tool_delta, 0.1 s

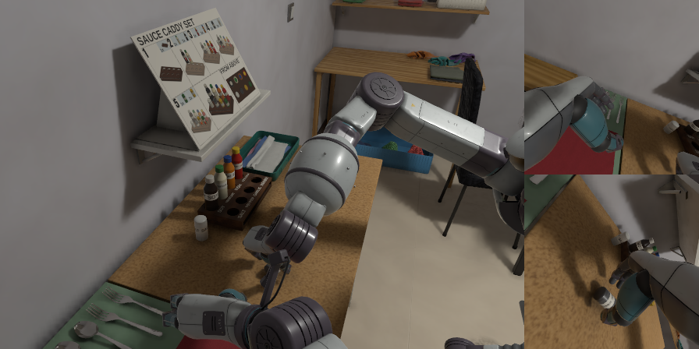R 28 721 725, 30 89 34, -73 -1 69, 62, tips 21 16 153, 30 99 155, 5 99 155. L -98 582 481, -9 66 74, 99 -1 13, 64, tips 22 -15 153, 30 -100 155, 5 -100 154. Base. Camera 768, 0 53 85, 100 0 0

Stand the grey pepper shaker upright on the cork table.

R502500506500500500501t500500500i500500500m500499500 L500500500500500500499t500500500m500500500 B500500500
